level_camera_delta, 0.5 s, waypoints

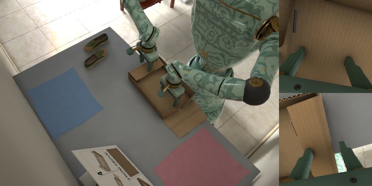R 47 863 695, -2 100 3, -57 -4 82, 54. L 158 911 538, 0 100 0, -59 0 81, 80. Base. Camera 926, 2 85 52, 100 -2 0

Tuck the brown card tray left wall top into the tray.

R495518504496500497499 L500509499501501499501 B500500500
